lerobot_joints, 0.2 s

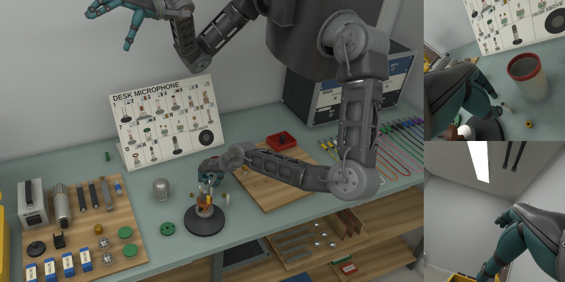R joints 36 15 -29 128 -6 -67 44, 583 -62 629, 76 30 -57, 61 -7 79, 96, tips 15 -12 123, 21 106 124, 4 106 125, -13 107 122. L joints 21 40 -76 108 11 -39 31, 335 28 75, 3 -4 -100, -64 76 -5, 8, tips 15 -30 124, 15 -64 126, 7 -43 74, -10 -40 66. Torso joints 602. Base. Camera 734 885 1009, -33 -71 -62, -91 41 2
{"right_j1.pos": 35.9, "right_j2.pos": 15.0, "right_j3.pos": -29.1, "right_j4.pos": 127.5, "right_j5.pos": -5.9, "right_j6.pos": -67.0, "right_j7.pos": 44.1, "right_grip.pos": 100, "right_thumb_x.pos": 15.0, "right_thumb_y.pos": -12.1, "right_thumb_z.pos": 123.1, "right_index_x.pos": 21.1, "right_index_y.pos": 105.7, "right_index_z.pos": 124.2, "right_middle_x.pos": 4.0, "right_middle_y.pos": 106.3, "right_middle_z.pos": 125.3, "right_ring_x.pos": -12.5, "right_ring_y.pos": 106.7, "right_ring_z.pos": 121.6, "left_j1.pos": 20.7, "left_j2.pos": 39.7, "left_j3.pos": -76.0, "left_j4.pos": 108.0, "left_j5.pos": 10.6, "left_j6.pos": -39.3, "left_j7.pos": 30.9, "left_grip.pos": 8, "left_thumb_x.pos": 14.5, "left_thumb_y.pos": -30.2, "left_thumb_z.pos": 124.4, "left_index_x.pos": 15.4, "left_index_y.pos": -63.5, "left_index_z.pos": 125.9, "left_middle_x.pos": 6.6, "left_middle_y.pos": -43.2, "left_middle_z.pos": 74.4, "left_ring_x.pos": -9.9, "left_ring_y.pos": -40.1, "left_ring_z.pos": 65.9, "t1.pos": 602.1, "forward.pos": 0.0, "left.pos": 0.0, "turn_left.pos": 0.0}

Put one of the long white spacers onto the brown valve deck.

{"right_j1.pos": 35.9, "right_j2.pos": 15.0, "right_j3.pos": -29.1, "right_j4.pos": 127.5, "right_j5.pos": -5.9, "right_j6.pos": -67.0, "right_j7.pos": 44.1, "right_grip.pos": 100, "right_thumb_x.pos": 14.9, "right_thumb_y.pos": -12.0, "right_thumb_z.pos": 123.1, "right_index_x.pos": 21.1, "right_index_y.pos": 105.6, "right_index_z.pos": 124.2, "right_middle_x.pos": 3.9, "right_middle_y.pos": 106.3, "right_middle_z.pos": 125.3, "right_ring_x.pos": -12.6, "right_ring_y.pos": 106.7, "right_ring_z.pos": 121.6, "left_j1.pos": 19.0, "left_j2.pos": 38.2, "left_j3.pos": -76.0, "left_j4.pos": 104.9, "left_j5.pos": 7.8, "left_j6.pos": -36.9, "left_j7.pos": 31.1, "left_grip.pos": 9, "left_thumb_x.pos": 14.5, "left_thumb_y.pos": -30.3, "left_thumb_z.pos": 124.4, "left_index_x.pos": 15.4, "left_index_y.pos": -63.4, "left_index_z.pos": 125.9, "left_middle_x.pos": 6.6, "left_middle_y.pos": -43.2, "left_middle_z.pos": 74.5, "left_ring_x.pos": -9.9, "left_ring_y.pos": -40.3, "left_ring_z.pos": 65.4, "t1.pos": 602.2, "forward.pos": -0.1, "left.pos": 0.0, "turn_left.pos": 0.0}
